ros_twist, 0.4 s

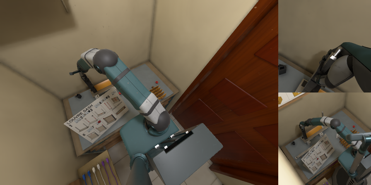R 704 309 1063, -2 28 -96, 100 6 0, 28, tips 16 26 124, 24 68 125, 7 69 125. Base. Camera -1 140 1695, 45 -25 -86, -49 -87 0

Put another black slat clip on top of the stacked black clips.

twist: {linear: {x: -0.001, y: -0.001, z: -0.017}, angular: {x: -0.01, y: 0.00, z: -0.01}}
gripper: {position: 0.032}
thumb: {thumb_x: -0.001, thumb_y: -0.036, thumb_z: 0.007}
index: {index_x: 0.003, index_y: 0.023, index_z: 0.005}
middle: {middle_x: 0.001, middle_y: 0.022, middle_z: 0.006}
cmd_vel: {linear: {x: 0.000, y: 0.000}, angular: {z: 0.000}}
